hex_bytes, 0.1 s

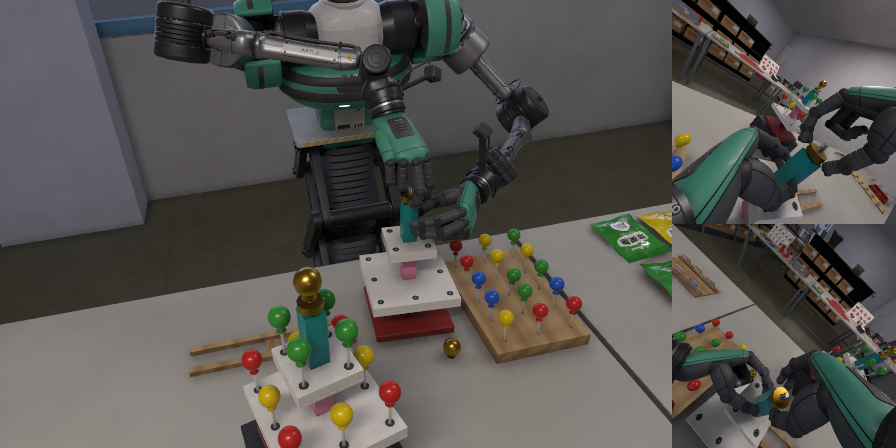R 101 476 788, 0 100 0, 37 0 -93, 34, tips 15 22 124, 24 71 125, 6 71 125, -10 41 65, -21 39 59. L 112 537 789, -97 21 -16, -16 -1 99, 21, tips 15 -27 124, 24 -63 126, 7 -63 125, -10 -43 56, -22 -42 51. Base. Camera 754, -3 56 83, 100 6 0

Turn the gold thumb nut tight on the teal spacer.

8087FE805800800800A60800800800800800800800800800800800800800800800800800800800800800F0C800800800800800800800800800800800800800800800800800800
